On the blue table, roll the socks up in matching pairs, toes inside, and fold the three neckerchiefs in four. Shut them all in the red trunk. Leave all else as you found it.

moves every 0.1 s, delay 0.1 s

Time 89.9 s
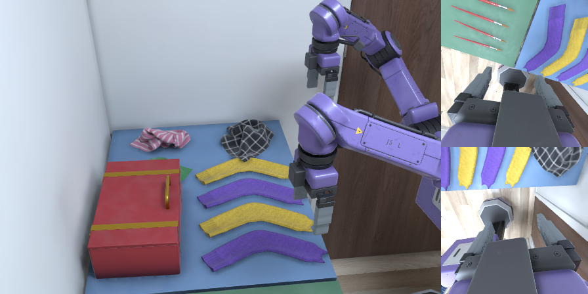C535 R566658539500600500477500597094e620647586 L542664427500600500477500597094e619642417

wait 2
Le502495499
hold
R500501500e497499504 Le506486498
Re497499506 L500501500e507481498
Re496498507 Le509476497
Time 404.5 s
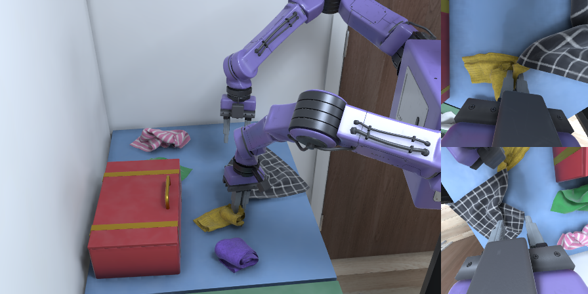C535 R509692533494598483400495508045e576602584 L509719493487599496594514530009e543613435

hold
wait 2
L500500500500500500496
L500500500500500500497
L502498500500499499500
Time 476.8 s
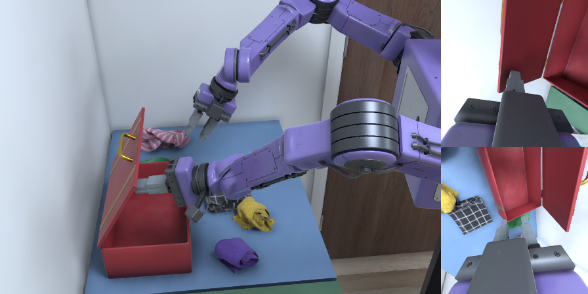C535 R482666504450586498414450495030e564603566 L451660449404522515522597497000e550595396

L469485498499500497500
L468487498499500497500
L469489498499500497500
L471491499
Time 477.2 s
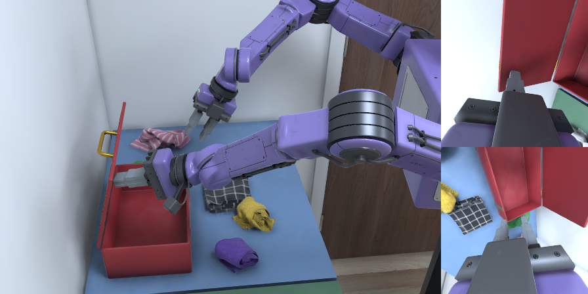C535 R482666504450586498414450495030e564603566 L441656448405526515526597496000e549594400

L474493499500500498500
L478496499500500498500
L482498499
L489499499
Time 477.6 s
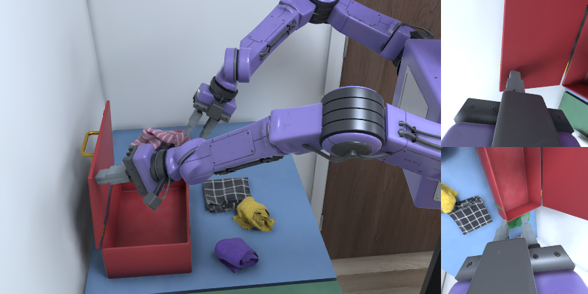C535 R481666504450586498414450495030e564603566 L433655448405528515528596496000e548596404

hold
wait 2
L499500500
L497499500500500499500
L495499500
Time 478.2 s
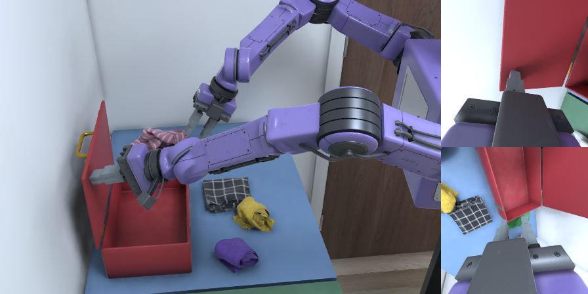C535 R482666504450586498414450495030e564603566 L431654448405528515528596496000e547597405

L494499500
L493500500
L493500500
L492500499499500499500
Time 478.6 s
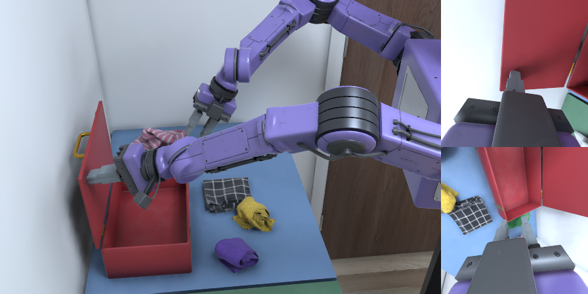C535 R482666504450586498414450495030e564603566 L429654448406529515529596496000e546597406

L492500499
L493499500
L496500500
hold
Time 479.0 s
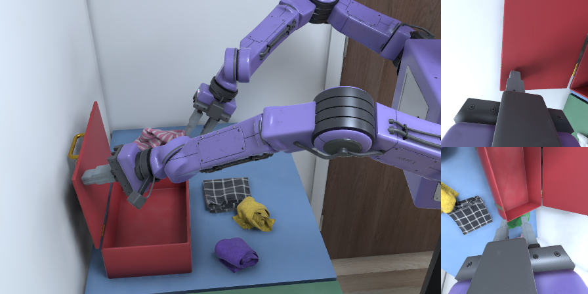C535 R481666504450586498414450495030e564603566 L427654448406530515530595495000e546598408

hold
hold
L507497499
L514495498
L520493497
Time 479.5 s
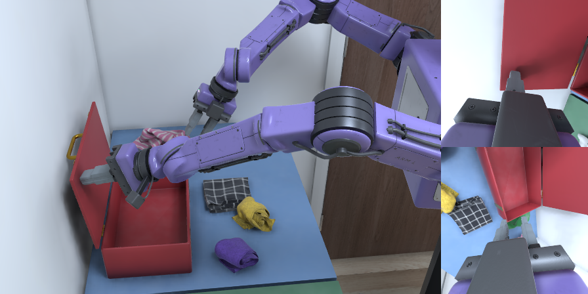C535 R481666504450586498414450495030e564603566 L427654448406530515530595495000e546597407

L521493496
L516495497
hold
hold
